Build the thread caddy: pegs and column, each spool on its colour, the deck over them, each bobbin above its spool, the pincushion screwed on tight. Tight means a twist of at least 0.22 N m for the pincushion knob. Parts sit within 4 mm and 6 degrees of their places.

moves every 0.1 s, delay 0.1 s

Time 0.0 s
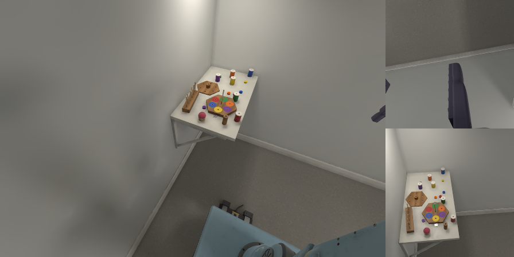C549 R619572318500600499410500543072e566519256

hold
B503500500
B512500500
B525500501
B537500501
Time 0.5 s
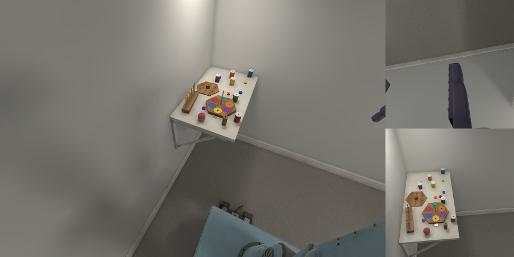C549 R619572318500600499410500543072e566519256

B546500501
B554500501
B560499501
B562499501
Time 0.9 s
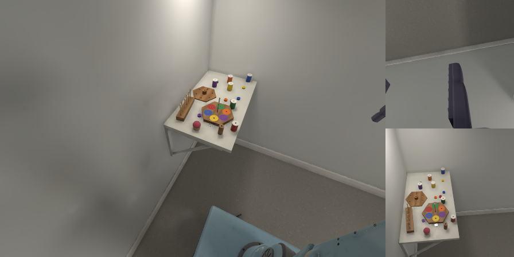C549 R619572318500600499410500543072e565519253

B562500501
B559500501
B555499501
B547499501
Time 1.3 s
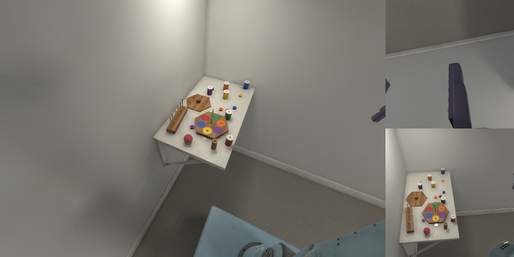C549 R619572318500600499410500543072e566519255

B539500501
B528500501
B515500500
B504500502
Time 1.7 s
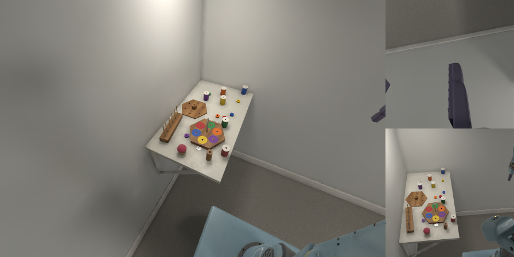C549 R619572318500600499410500543072e566519255

B499500511
B499500525
B500500539
B500500552
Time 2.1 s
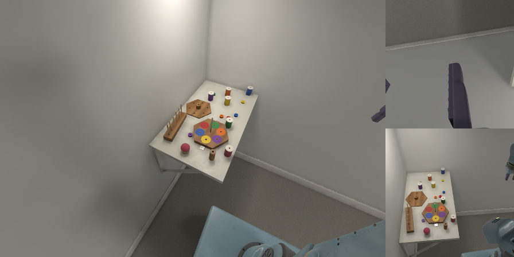C549 R619572318500600499410500543072e567519255

B500500562
B501500568
B501500572
B500500573
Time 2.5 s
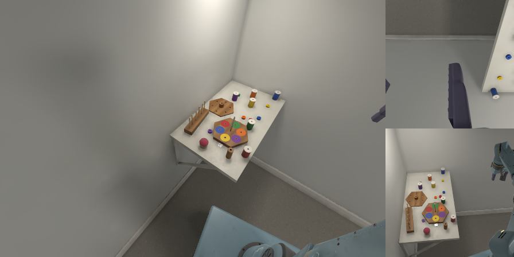C549 R619572318500600499410500543072e567519255

B500500569
B500500563
B500500554
B500500543
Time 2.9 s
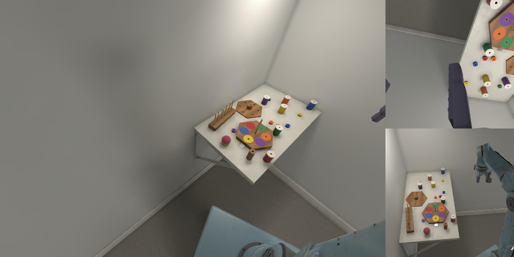C549 R619572318500600499410500543072e566519256

B500500530
B500500515
hold
hold
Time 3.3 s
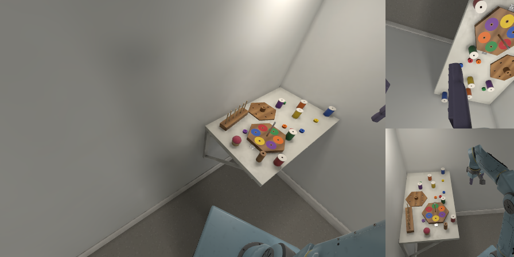C549 R619572318500600499410500543072e566519256

hold
hold
R498493503499501500500
R494489507498502501460
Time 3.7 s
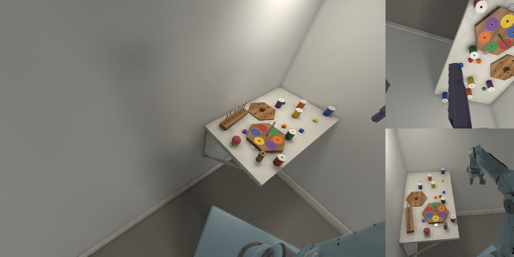C549 R619572318500600499410500544072e566519256

R486501517496505502460
R479516527494507503460
R472527536492510505460
R469531540491512506471
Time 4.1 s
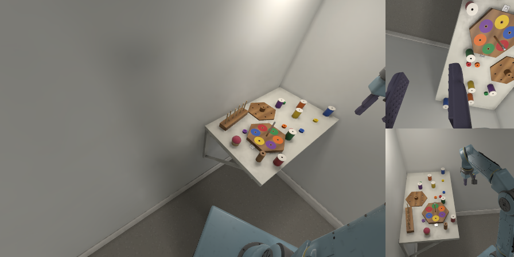C549 R612574327496600492414501551041e568520261

R467532542491512506500
R466533543492511506500
R467532542492511507500
R467532542492512508500
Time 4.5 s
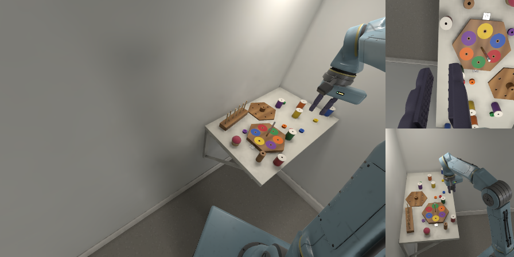C549 R597588345485597480424501566019e573527278

R466533543492512508500
R466532543493512508500
R466532544494512508500
R466532544494512509500
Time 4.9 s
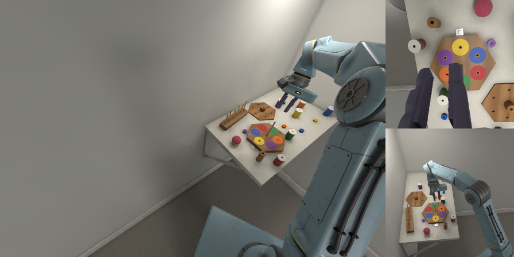C549 R581604367468591473439502580019e575542303

R466532543494511509500
R467532543494511510500
R467532544495512510500
R467531544496512510500
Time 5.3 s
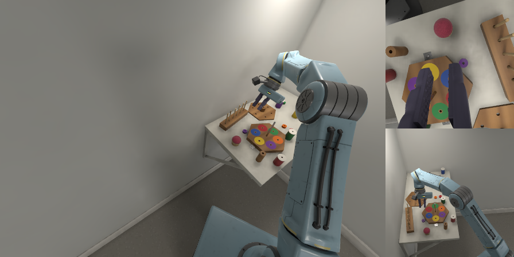C549 R566618386451582472454503589019e574562321

R469529542497511510500
R472529538497510509500
R482528525498507506500
R491524513500504503500
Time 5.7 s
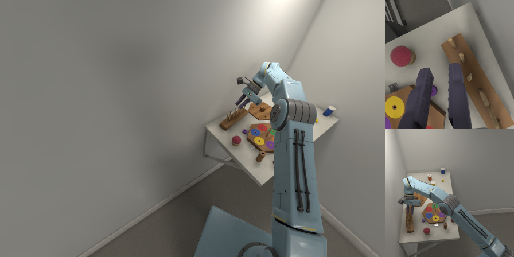C549 R555630400438575475466503594019e573580332

R499513505
hold
hold
hold
